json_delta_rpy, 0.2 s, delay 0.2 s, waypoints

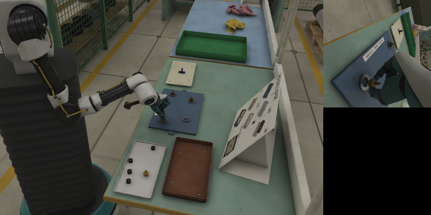R 504 -192 849, 44 -12 -89, 26 96 0, 6, tips 15 32 124, 15 62 125, 7 44 65, -10 42 57, -22 41 52. Base. Camera 170 -1245 1687, 24 78 -58, 96 -28 3

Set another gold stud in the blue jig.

{"arm": {"position": {"x": 1.2, "y": 2.7, "z": -7.8}, "rotation": {"roll": 0.2, "pitch": -0.2, "yaw": 0.4}, "grip": 0.00, "thumb": {"thumb_x": 0.9, "thumb_y": 7.5, "thumb_z": -1.9}, "index": {"index_x": 0.8, "index_y": -5.9, "index_z": -1.5}, "middle": {"middle_x": -0.1, "middle_y": 0.0, "middle_z": 0.2}, "ring": {"ring_x": -0.1, "ring_y": 0.2, "ring_z": -0.1}, "little": {"little_x": 0.8, "little_y": -1.0, "little_z": 0.8}}}
